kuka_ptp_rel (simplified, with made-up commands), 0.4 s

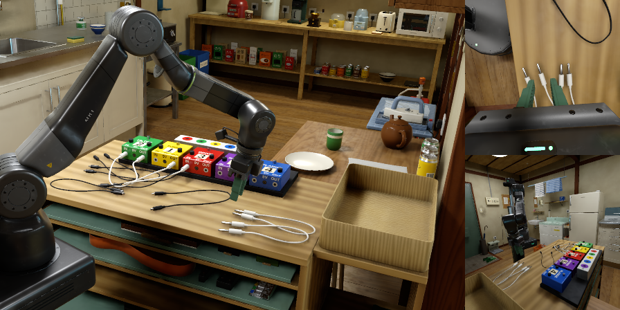R joints 27 47 70 9 70 -134, 537 -275 101, -4 19 -98, 97 23 1, 29. Torso joints 449. Base. Camera -536 -970 720, 77 52 -37, 57 -82 5

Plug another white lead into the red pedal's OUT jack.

PTP_REL {A1 3.38, A2 4.02, A3 0.04, A4 -0.72, A5 0.61, A6 -16.03}
